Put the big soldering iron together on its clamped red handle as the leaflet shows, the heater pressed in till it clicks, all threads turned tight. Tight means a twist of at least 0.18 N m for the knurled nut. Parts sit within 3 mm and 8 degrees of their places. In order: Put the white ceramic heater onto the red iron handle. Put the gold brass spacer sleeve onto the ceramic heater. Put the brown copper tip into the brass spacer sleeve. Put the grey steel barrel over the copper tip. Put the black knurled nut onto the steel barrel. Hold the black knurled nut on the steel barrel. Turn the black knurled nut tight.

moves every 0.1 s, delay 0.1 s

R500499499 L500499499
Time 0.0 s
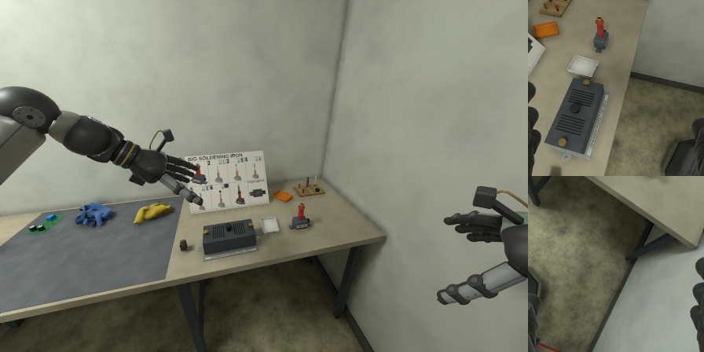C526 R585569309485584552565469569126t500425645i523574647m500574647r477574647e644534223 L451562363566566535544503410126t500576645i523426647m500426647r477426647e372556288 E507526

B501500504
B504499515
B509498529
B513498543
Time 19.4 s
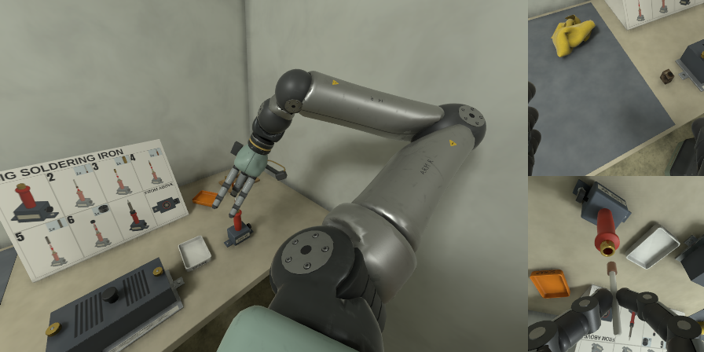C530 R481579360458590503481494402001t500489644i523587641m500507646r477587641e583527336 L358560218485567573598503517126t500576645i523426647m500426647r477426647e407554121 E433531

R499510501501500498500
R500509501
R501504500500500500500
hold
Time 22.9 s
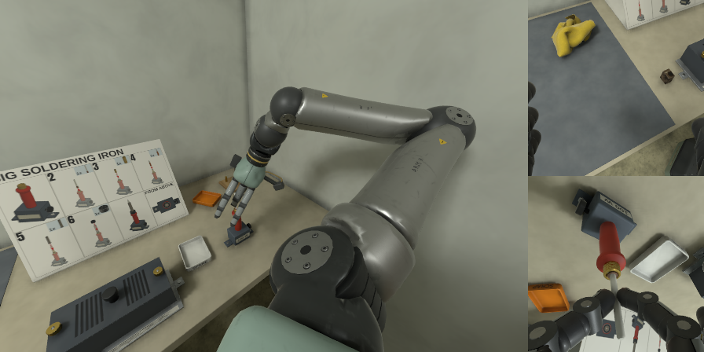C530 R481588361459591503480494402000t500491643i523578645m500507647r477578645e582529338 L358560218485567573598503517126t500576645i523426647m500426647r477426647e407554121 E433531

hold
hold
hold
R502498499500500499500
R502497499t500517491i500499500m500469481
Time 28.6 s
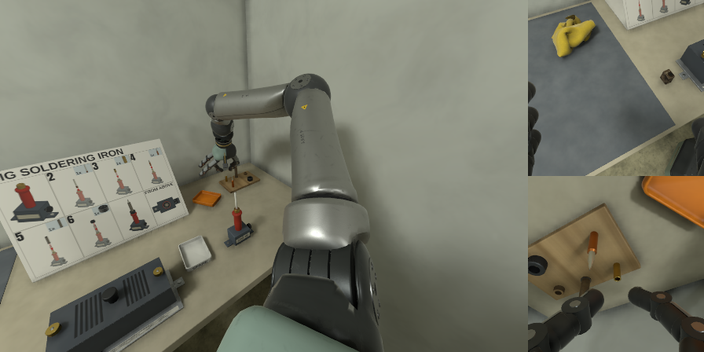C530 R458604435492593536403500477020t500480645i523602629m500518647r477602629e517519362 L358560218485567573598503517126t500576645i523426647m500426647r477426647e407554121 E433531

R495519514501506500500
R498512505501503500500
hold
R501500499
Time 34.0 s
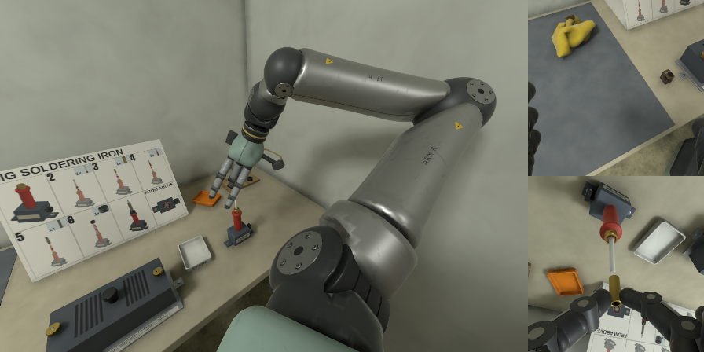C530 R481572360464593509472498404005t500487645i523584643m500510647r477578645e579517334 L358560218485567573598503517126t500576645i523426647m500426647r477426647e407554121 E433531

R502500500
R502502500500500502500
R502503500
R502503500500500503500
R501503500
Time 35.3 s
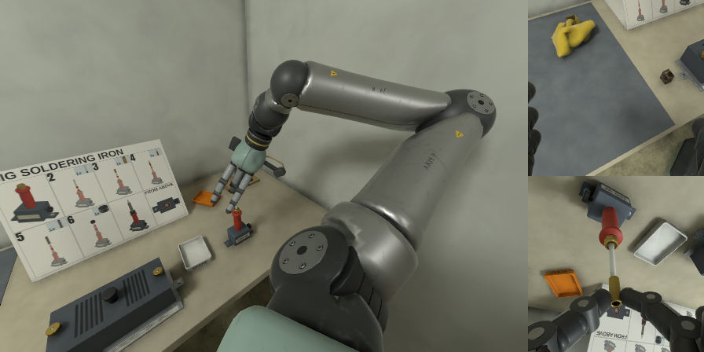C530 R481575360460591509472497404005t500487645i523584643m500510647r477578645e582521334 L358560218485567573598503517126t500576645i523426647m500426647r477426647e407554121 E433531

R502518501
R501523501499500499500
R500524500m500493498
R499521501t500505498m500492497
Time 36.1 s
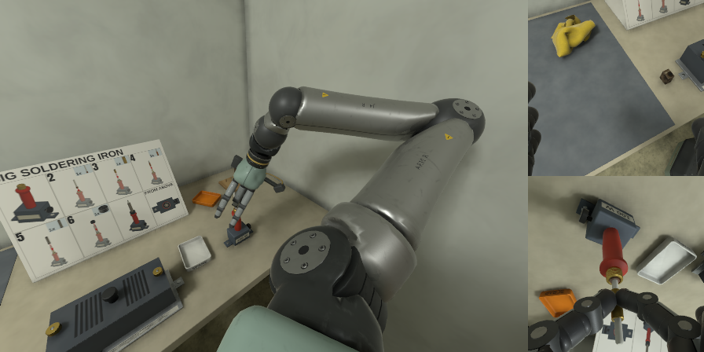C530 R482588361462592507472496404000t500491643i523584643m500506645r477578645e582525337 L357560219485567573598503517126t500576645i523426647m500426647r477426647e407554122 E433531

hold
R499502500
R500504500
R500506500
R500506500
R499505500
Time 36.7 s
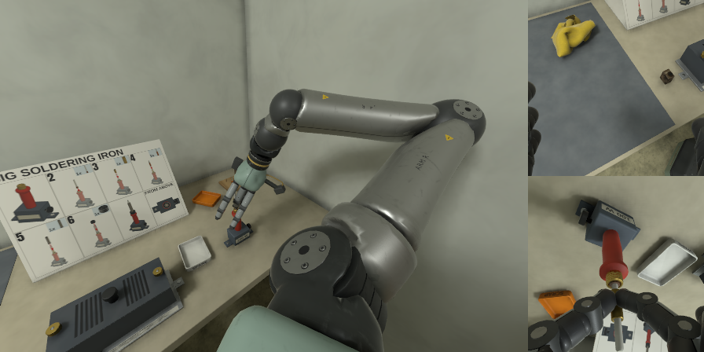C530 R482590360462592507472496404000t500491643i523584643m500506645r477578645e582526336 L358560219485567573598503517126t500576645i523426647m500426647r477426647e407554121 E433531

R499504500
hold
hold
hold
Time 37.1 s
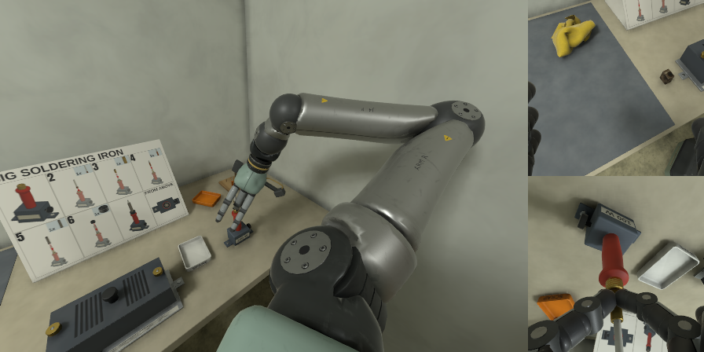C530 R482591360462592507472496404000t500491643i523584643m500506645r477578645e583526337 L358560219485567573598503517126t500576645i523426647m500426647r477426647e407554121 E433531

R501500500
hold
R500499500
Rm500491496
Rt500504499i500503498
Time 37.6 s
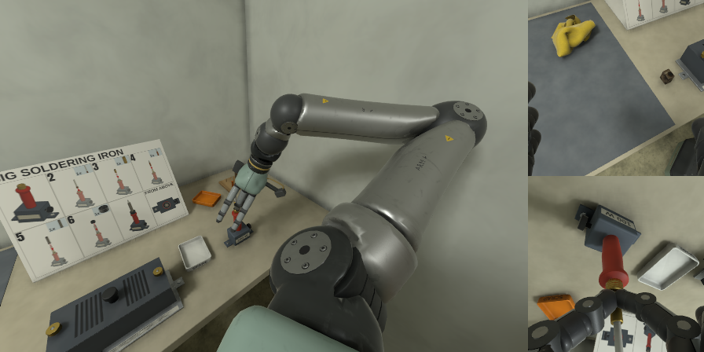C530 R483591360462592507472496404000t500493643i523584643m500505645r477578645e583526336 L358560218485567573598503517126t500576645i523426647m500426647r477426647e407554121 E433531

Rt500501499i500506496m500494497r500504498
Rt500494501i500507495m500504500r500513493
Rt500487502i500513490m500513502r500519489
Rt500485502m500516502r500517489
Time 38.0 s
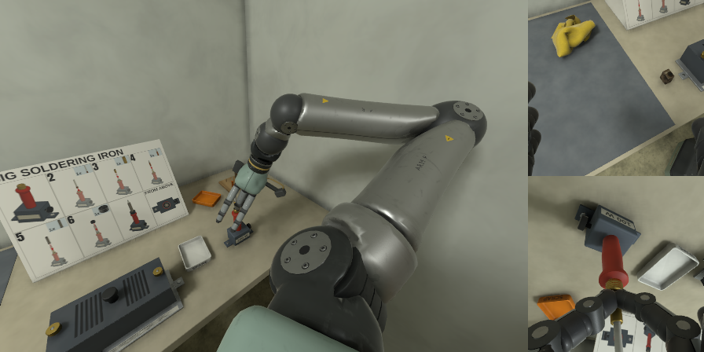C530 R483591360462592507472496404000t500491643i523586642m500506644r477584642e583526336 L358560218485567573598503517126t500576645i523426647m500426647r477426647e407554121 E433531

Rm500515502r500513491
Rt500494501m500507501r500509493
Rt500498500i500506496m500501500
Ri500506495
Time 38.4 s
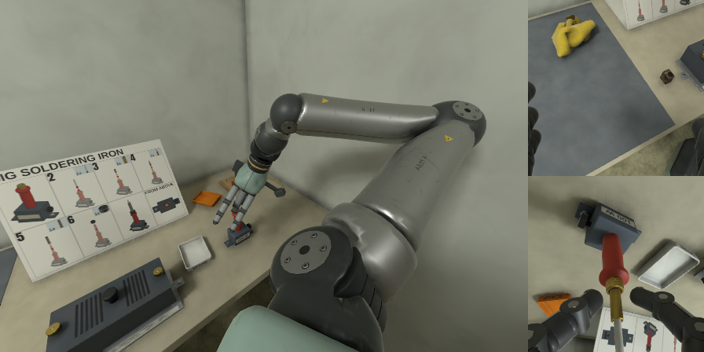C530 R482591360462592507472496404024t500479645i523593637m500521647r477602630e583526336 L358560218485567573598503517126t500576645i523426647m500426647r477426647e407554121 E433531

R500493500i500505496
R499483500t500501500i500506495m500499500
R499470501i500506495m500499500
R500459503
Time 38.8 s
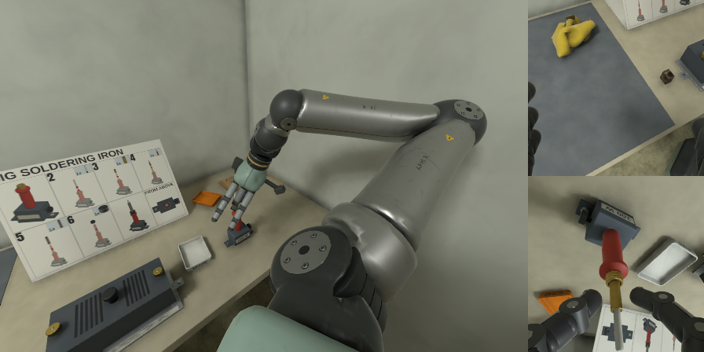C530 R482586360462592508472496404023t500479645i523600632m500519646r477603629e582524336 L358560218485567573598503517126t500576645i523426647m500426647r477426647e407554121 E433531

R497463516i500502498
R492475533
R489490546
R489502550
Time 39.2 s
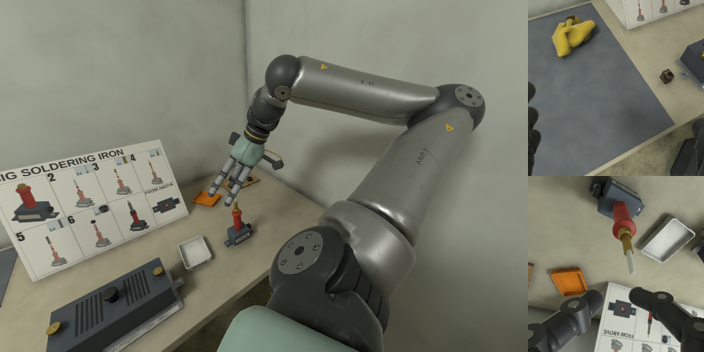C530 R479573371462592507472496404021t500480645i523602629m500519646r477603629e575518340 L358560218485566573598503517126t500576645i523426647m500426647r477426647e407554121 E433531

R490508550501500501500
R491511549503500502500
R492512548503500502500
R491514548503500502500
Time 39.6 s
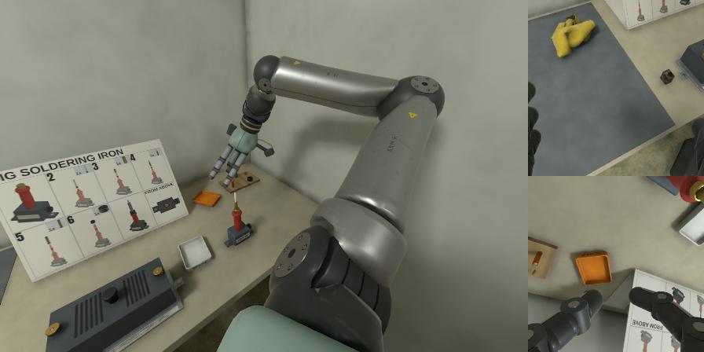C530 R474577392461592508472496404021t500480645i523603629m500519646r477603629e565518347 L358560218485567573598503517126t500576645i523426647m500426647r477426647e407554121 E433531

R491516548503501503500
R491518547503501503500
R491521545503500502500
R491525543504500502500
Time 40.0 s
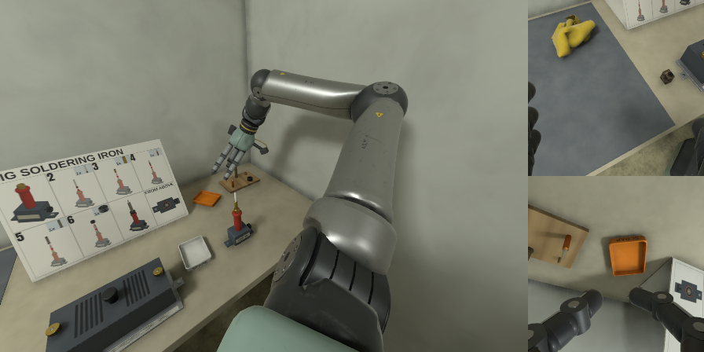C530 R470585413458590510472498404021t500480645i523603629m500519646r477603629e555522355 L358560218485567573598503517126t500576645i523426647m500426647r477426647e407554121 E433531

R492530537
R494532529
R496527519502500501500
R498520509
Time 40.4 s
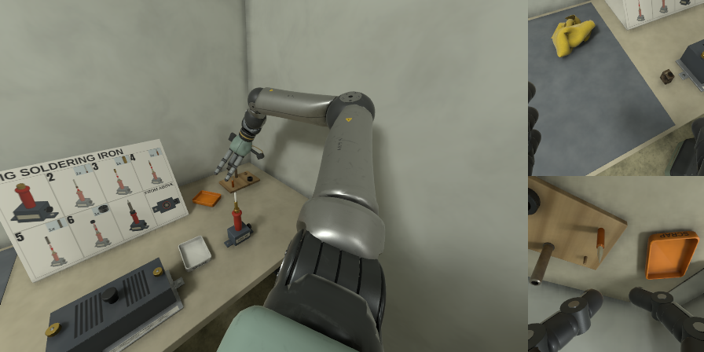C530 R467598428457589512472499404021t500480645i523603629m500519646r477603629e547528361 L358560218485567573598503517126t500576645i523426647m500426647r477426647e407554121 E433531

R499511502
hold
hold
R501499499
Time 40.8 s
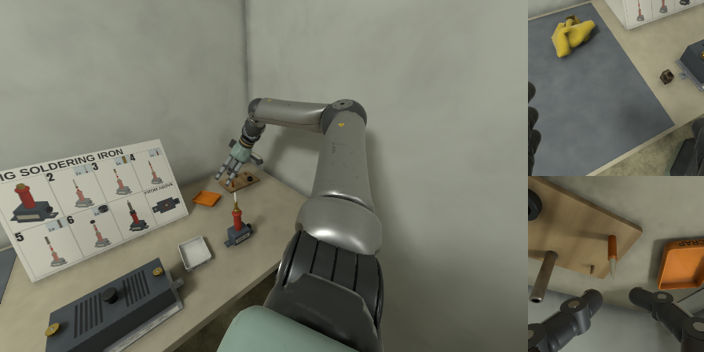C530 R466603430456589513472500404021t500480645i523603629m500519646r477603629e547530362 L358560218485567573598503517126t500576645i523426647m500426647r477426647e407554121 E433531

hold
R501502499
R501510500
R500519501
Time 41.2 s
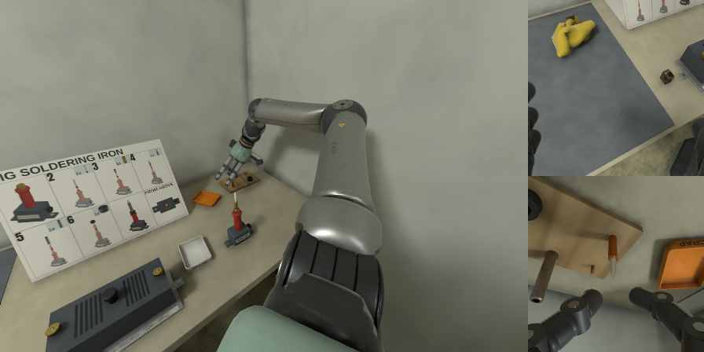C530 R466604430456589513472501404021t500480645i523603629m500519646r477603629e547531363 L358560218485567573598503517126t500576645i523426647m500426647r477426647e407554121 E433531

R501525500
R501525500
R501519499
R501512499
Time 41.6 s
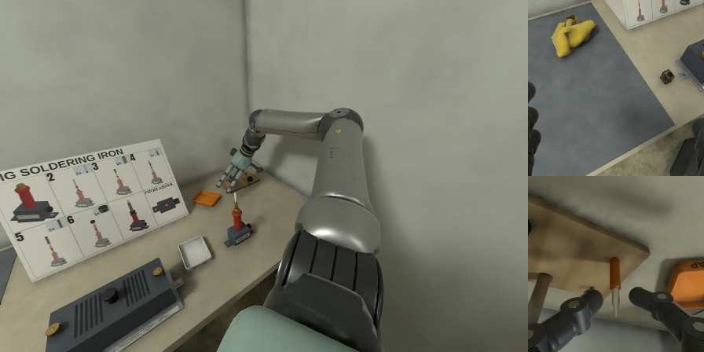C530 R466615431456589513472500404021t500480645i523603629m500519646r477603629e547537364 L358560218485567573598503517126t500576645i523426647m500426647r477426647e407554121 E433531

R501505499
hold
hold
hold
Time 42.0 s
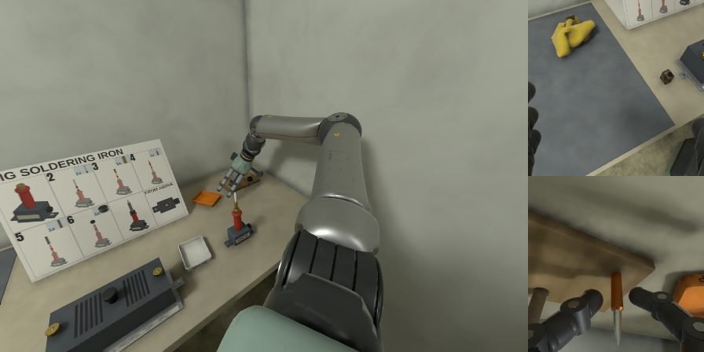C530 R466617431456589513472500404021t500480645i523603629m500519646r477603629e547538364 L358560218485567573598503517126t500576645i523426647m500426647r477426647e407554121 E433531

hold
hold
R501498498
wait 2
R500498499
R499498499t500504500m500496500
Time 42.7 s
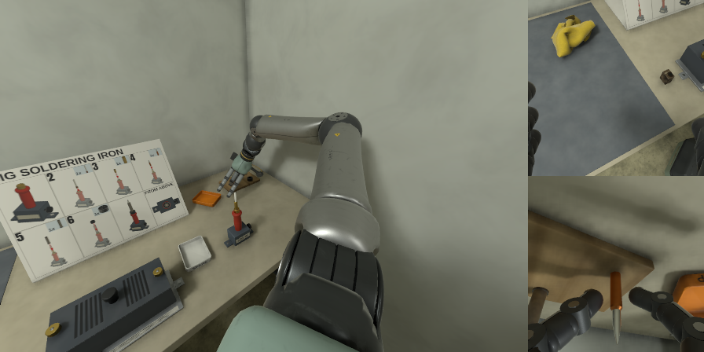C530 R466617431456589513472500404021t500480645i523603629m500519646r477603629e547537364 L358560218485567573598503517126t500576645i523426647m500426647r477426647e407554121 E433531

Rm500495500
R500499499t500504500
Rt500504500m500495500
Rt500504500m500495500
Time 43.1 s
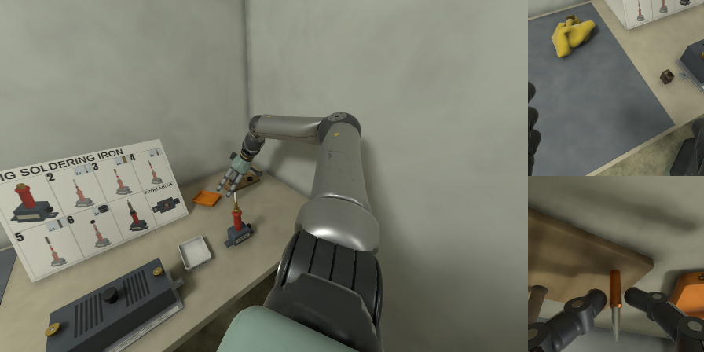C530 R465617431456589513472500404012t500484645i523603629m500514646r477603629e547537365 L358560218485567573598503517126t500576645i523426647m500426647r477426647e407554121 E433531

Rt500504500m500495500
Rt500504500m500495500
Rt500501500m500497499
R501498499t500504498i500497502m500493496r500498501
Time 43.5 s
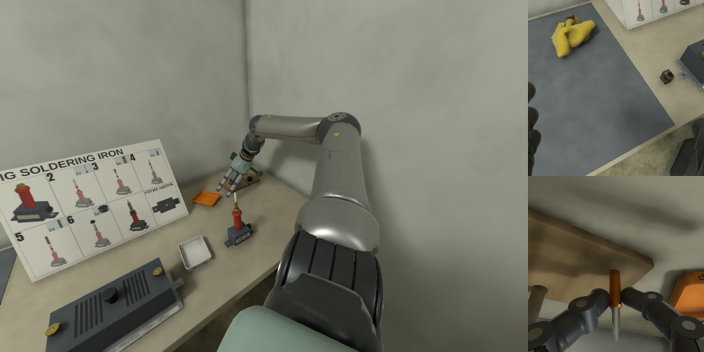C530 R465617431456589513472500404007t500486645i523603629m500511647r477603629e547537365 L358560218485567573598503517126t500576645i523426647m500426647r477426647e407554121 E433531

R501494499t500507497i500494505m500488494r500495504
R501488499t500508496i500494505m500487494r500492507
R501482498t500508497i500494505r500493505
R502478495i500494505r500495504
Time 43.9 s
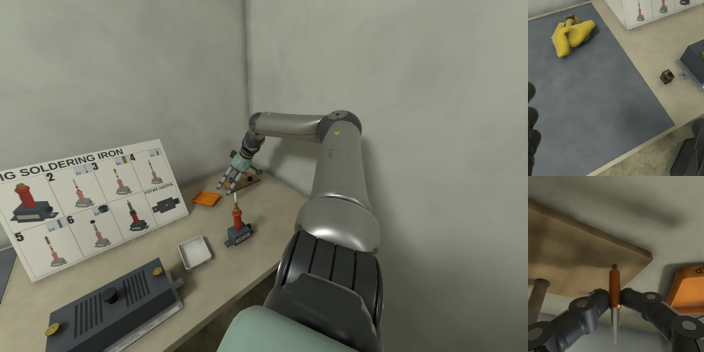C530 R465613431456589513472501404005t500487644i523597634m500510646r477594637e547535364 L358560218485567573598503517126t500576645i523426647m500426647r477426647e407554121 E433531

R502471486i500493505r500496503
R503464478i500493504r500494504
R505461470499500500500i500493504r500497502
R506461465i500493504
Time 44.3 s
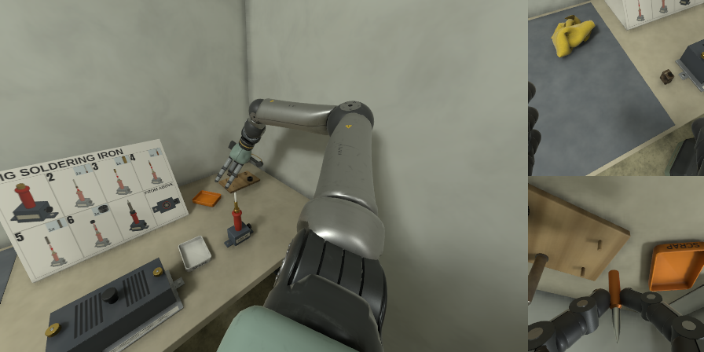C530 R466598422455589513472500404005t500487644i523588640m500510646r477588641e553529359 L358560218485567573598503517126t500576645i523426647m500426647r477426647e407554121 E433531

R507463463i500493504r500499500
R508465462i500493504e519481481
R509467461499500500500i500494503r500498501
R510469459i500495502r500496502
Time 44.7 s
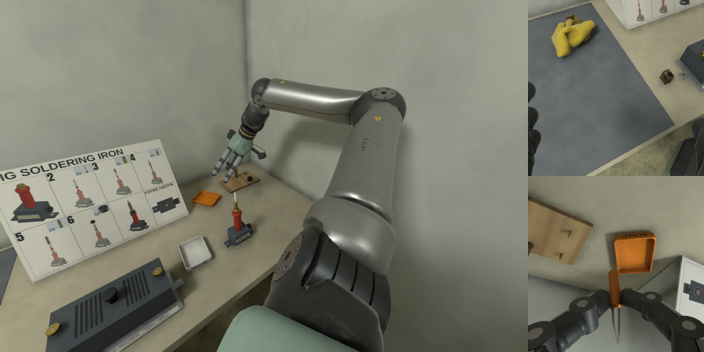C530 R470583406456589513472500404005t500487644i523581644m500510646r477587641e563521351 L358560218485567573598503517126t500576645i523426647m500426647r477426647e407554121 E433531

R511471457r500495503
R511474456
R511475455
R511477455498500500500
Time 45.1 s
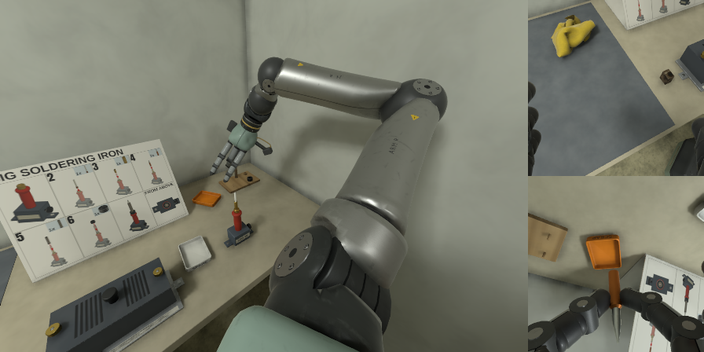C530 R474571388456589513472500404005t500487644i523577645m500510646r477582644e572518342 L358560218485567573598503517126t500576645i523426647m500426647r477426647e407554121 E433531

R512482453
R511488452
R510498456
R508507461
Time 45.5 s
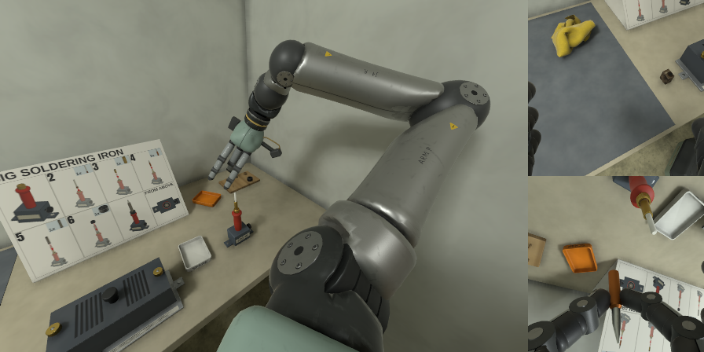C530 R479566368456589513471500404005t500487644i523577645m500510646r477582644e581519334 L358560218485567573598503517126t500576645i523426647m500426647r477426647e407554121 E433531

R506512473
R503512486
R501507495
R501502498
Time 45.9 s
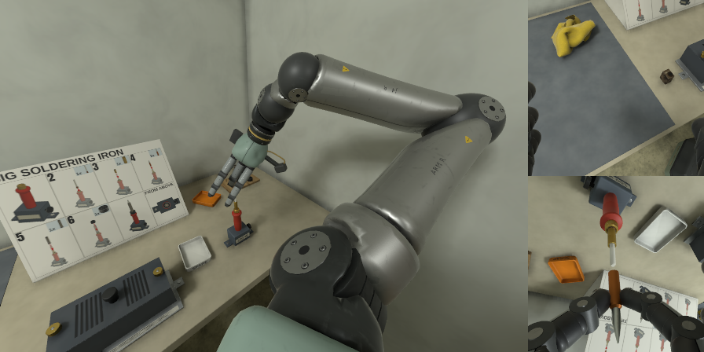C530 R481571360456589512471499404005t500487644i523577645m500510646r477582644e584523332 L358560218485567573598503517126t500576645i523426647m500426647r477426647e407554121 E433531

hold
hold
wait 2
R500500501
hold
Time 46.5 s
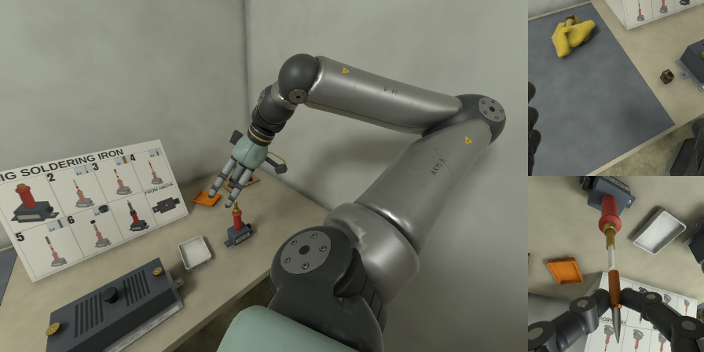C530 R481571360456589512472499404005t500487644i523577645m500510646r477582644e584523332 L358560218485567573598503517126t500576645i523426647m500426647r477426647e407554121 E433531

R501500500
hold
hold
hold
R501501500
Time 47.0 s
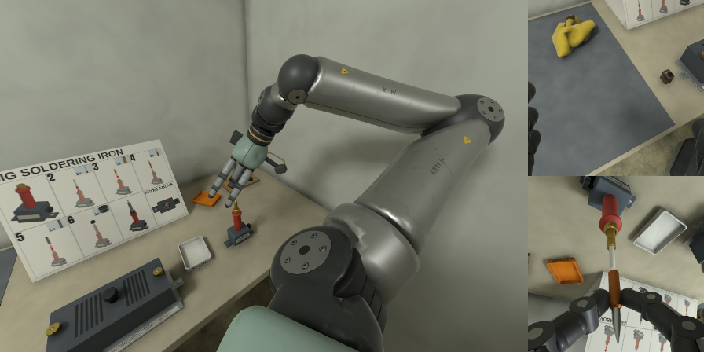C530 R481571360456589512472499404005t500487644i523577645m500510646r477582644e584523332 L358560218485567573598503517126t500576645i523426647m500426647r477426647e407554121 E433531

R500502500499500500500
R500503501
R500503501
R501503500
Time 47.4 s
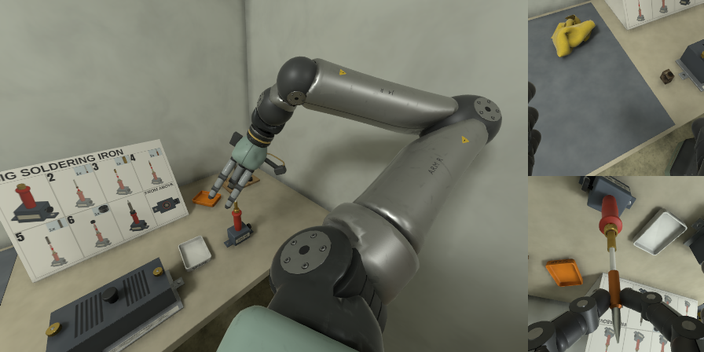C530 R480573361456589511472498404005t500487644i523577645m500510646r477582644e584523333 L358560218485567573598503517126t500576645i523426647m500426647r477426647e407554121 E433531

R501504499
R501504499
R501504499
hold
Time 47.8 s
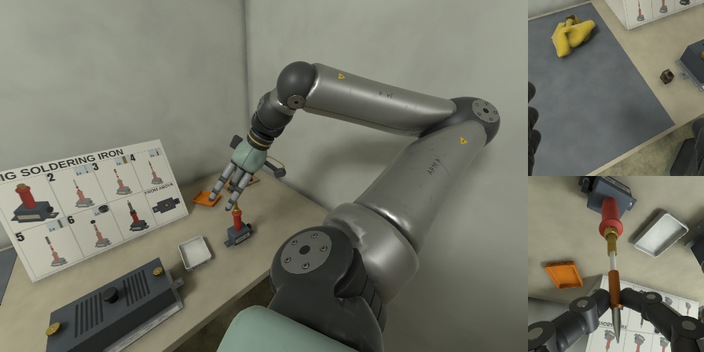C530 R480575361456589511472498404005t500487644i523577645m500510646r477582644e584524333 L358560218485567573598503517126t500576645i523426647m500426647r477426647e407554121 E433531

hold
hold
R501504500499500501500
R501508501
R501510500
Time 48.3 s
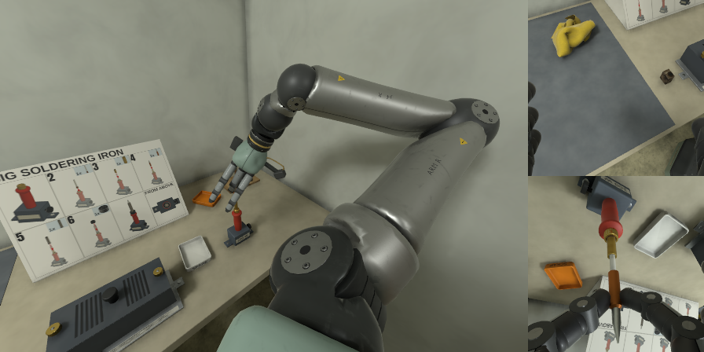C530 R480576361455589510472497404005t500487644i523577645m500510646r477582644e585526334 L358560218485567573598503517126t500576645i523426647m500426647r477426647e407554121 E433531

R501510499
R501508500
R501506500
hold
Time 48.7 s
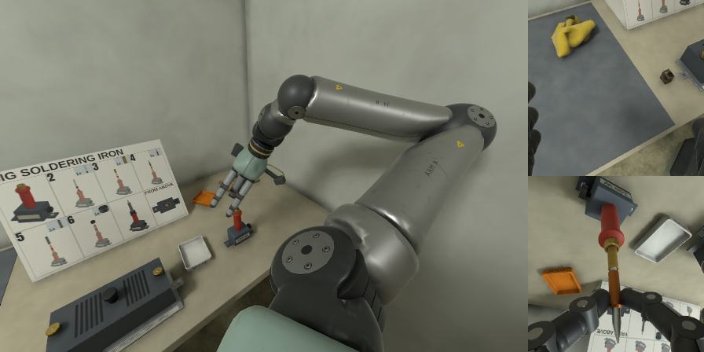C530 R481580361455589510472497404005t500487644i523577645m500510646r477582644e585527334 L358560218485567573598503517126t500576645i523426647m500426647r477426647e407554121 E433531

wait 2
Rt500504498m500494498
Rt500501500m500499500
Rt500499500m500501500
Rt500499500
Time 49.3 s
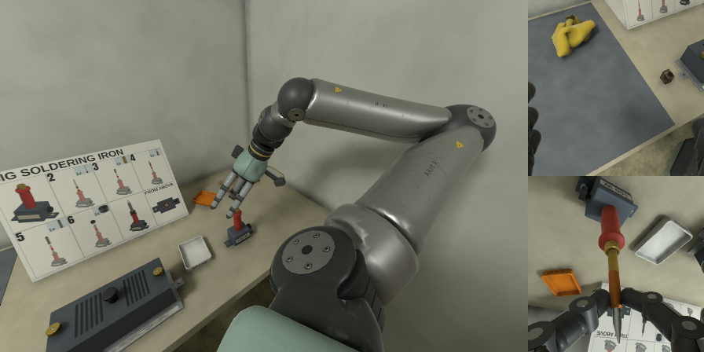C530 R481581361455589510472497404007t500486645i523577645m500512647r477582644e585527334 L358560218485567573598503517126t500576645i523426647m500426647r477426647e407554121 E433531

Rt500498500m500500499
Rm500501500
Rt500494500i500502499m500505500r500501499
Rt500492500i500512494m500509500r500511493
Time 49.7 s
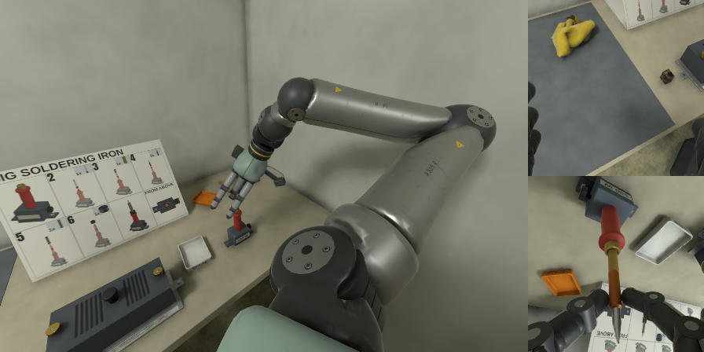C530 R481581361455589510472497404011t500484645i523578645m500513646r477582644e585527334 L358560218485567573598503517126t500576645i523426647m500426647r477426647e407554121 E433531

Rt500493500i500517491r500516490
Rr500516489
Ri500513491r500511491
Ri500509493r500507494
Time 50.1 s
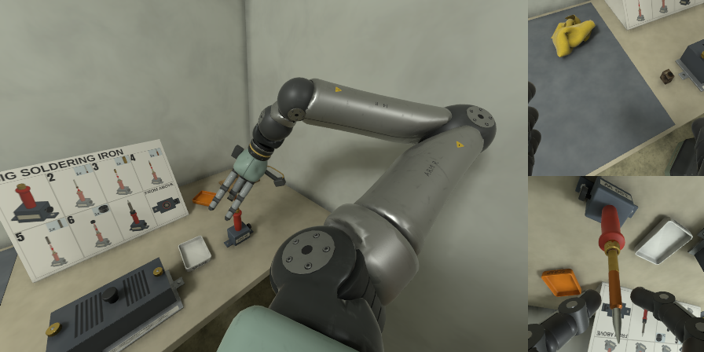C530 R481581361455589510472497404025t500478645i523595636m500521646r477598633e585527334 L358560218485567573598503517126t500576645i523426647m500426647r477426647e407554121 E433531

R501494499500501500500i500508494
R500485499500502500500
R499475502500505500500i500502498r500501499
R496465508500509500500i500502498
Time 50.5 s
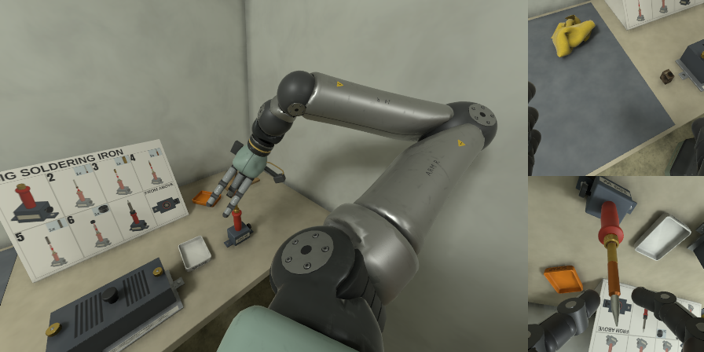C530 R480575361456589512468497405026t500477645i523601631m500521646r477602630e584525334 L358560218485567573598503517126t500576645i523426647m500426647r477426647e407554121 E433531

R493469520500511499500
R490484535500513499500i500503497e477477509
R489498545500515499500
R492504548500517499500
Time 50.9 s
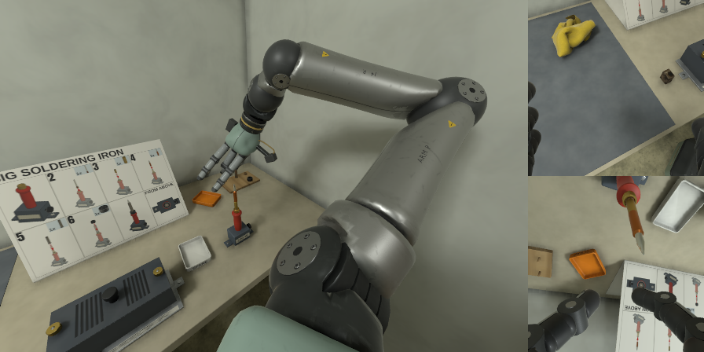C530 R476567375461590520450497414026t500477645i523601631m500521646r477602629e575515338 L358560218485567573598503517126t500576645i523426647m500426647r477426647e407554121 E433531

R494507547501517500500
R494508546501517500500
R495509544501517499500
R495509543501517499500
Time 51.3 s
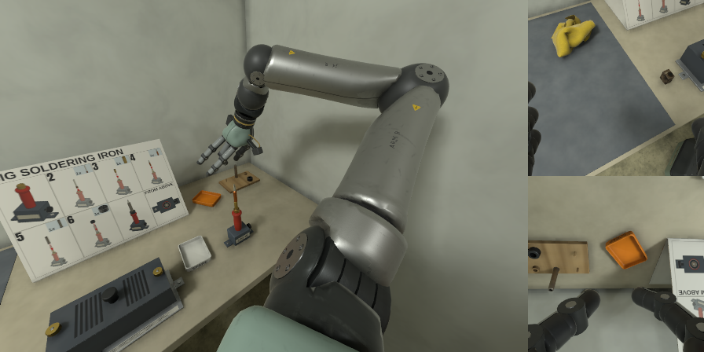C530 R473571396469590529429498429026t500477645i523600631m500521646r477602629e564512344 L358560218485567573598503517126t500576645i523426647m500426647r477426647e407554121 E433531

R494510545501518500500
R494511546501518500500
R495513546500516499500
R495515546501515499500
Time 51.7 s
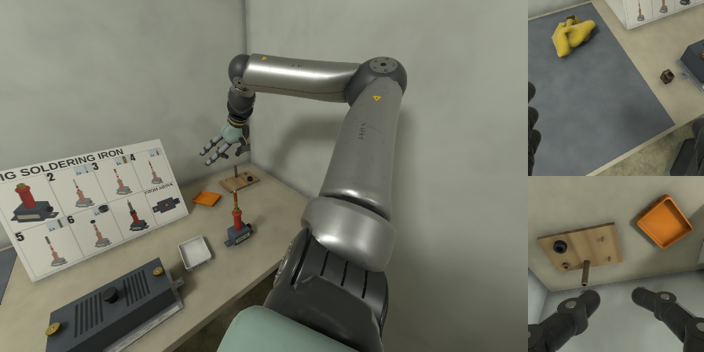C530 R470576416479591536413499450026t500477645i523600631m500521646r477602629e549510351 L358560218485567573598503517126t500576645i523426647m500426647r477426647e407554121 E433531

R494517546501514500500
R495519545501512500500
R495523544501509500500
R495528540
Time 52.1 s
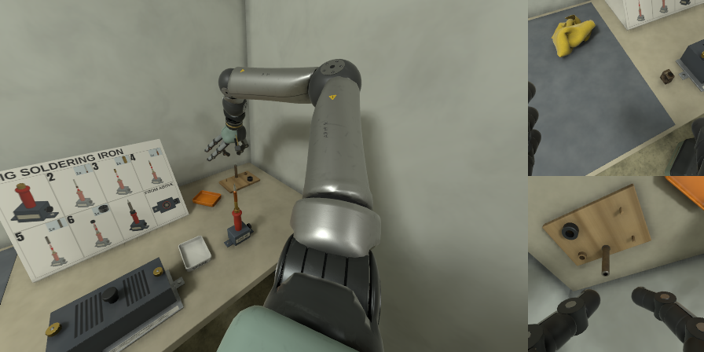C530 R468585436487591539406501467026t500477645i523600631m500521646r477602629e532512357 L358560218485567573598503517126t500576645i523426647m500426647r477426647e407554121 E433531

R496530536501501500500
R498531532
R498527523
R499520511
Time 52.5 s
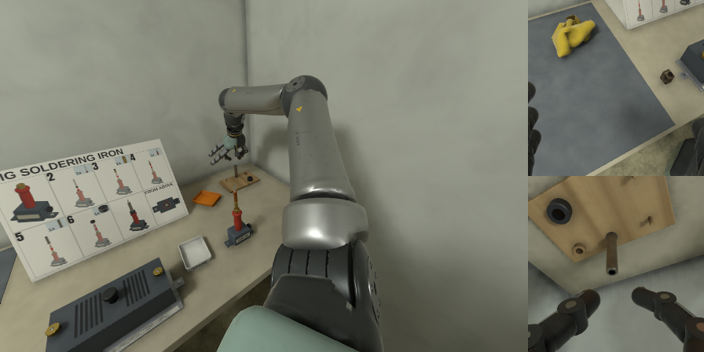C530 R467599450488591539405501468026t500477645i523600631m500521646r477602629e521520362 L358560218485567573598503517126t500576645i523426647m500426647r477426647e407554121 E433531

R500511504
R501504500
hold
hold
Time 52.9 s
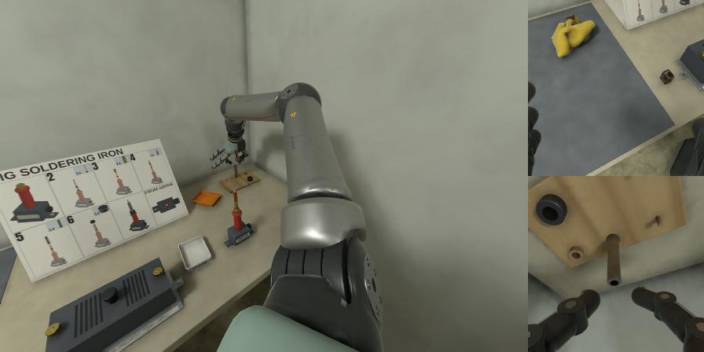C530 R466602451487591540405501468026t500477645i523600631m500521646r477602629e521521363 L358560218485567573598503517126t500576645i523426647m500426647r477426647e407554121 E433531

hold
hold
hold
R501498498
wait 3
R501506500
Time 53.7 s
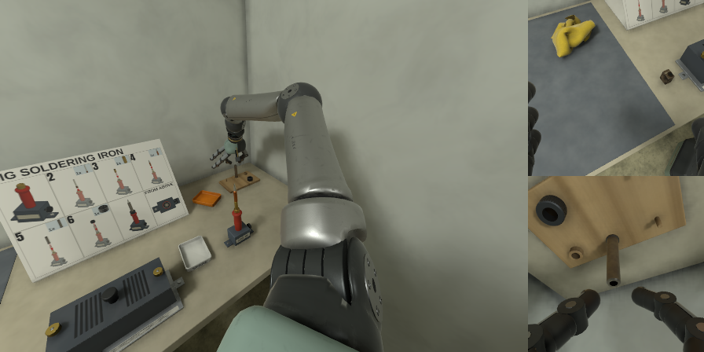C530 R466602451487591540405501468026t500477645i523600631m500521646r477602629e521521363 L358560218485567573598503517126t500576645i523426647m500426647r477426647e407554121 E433531

R501513502
R502517502
R502518501
R501515499
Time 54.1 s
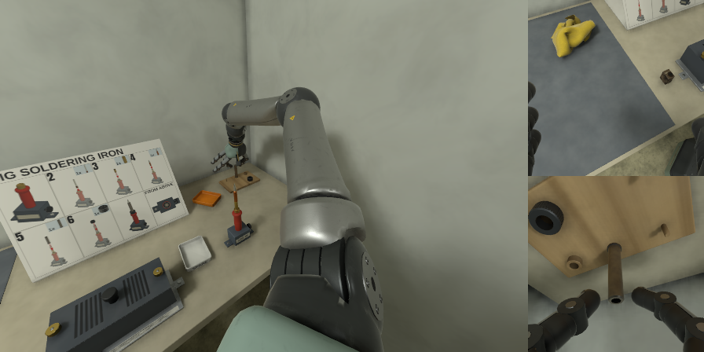C530 R467610452487591540405501468026t500477645i523600631m500521646r477602629e521525365 L358560218485567573598503517126t500576645i523426647m500426647r477426647e407554121 E433531

R501509499
R501504499
hold
hold
